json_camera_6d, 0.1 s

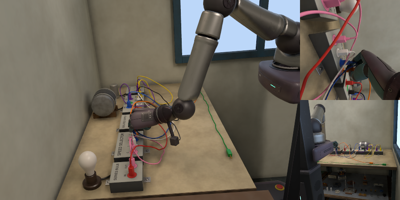R -59 115 1036, -30 38 87, -95 -5 -31, 0, tips 3 39 122, 17 56 127, 7 45 62, -10 43 56, -22 42 51. Base. Camera 580, -8 -91 -40
{"arm": {"position": [-0.059, 0.115, 1.036], "rotation": [0.071, 0.921, -0.382, -0.950, -0.054, -0.307], "gripper": 0.000, "thumb": [0.003, 0.039, 0.122], "index": [0.017, 0.056, 0.127], "middle": [0.007, 0.045, 0.062], "ring": [-0.010, 0.043, 0.056], "little": [-0.022, 0.042, 0.051]}, "base": [0.000, 0.000, 0.000]}

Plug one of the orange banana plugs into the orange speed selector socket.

{"arm": {"position": [-0.057, 0.114, 1.037], "rotation": [0.046, 0.921, -0.387, -0.943, -0.088, -0.320], "gripper": 0.000, "thumb": [0.019, 0.071, 0.107], "index": [0.024, 0.018, 0.105], "middle": [0.006, 0.045, 0.062], "ring": [-0.010, 0.043, 0.056], "little": [-0.021, 0.042, 0.051]}, "base": [0.000, 0.000, 0.000]}
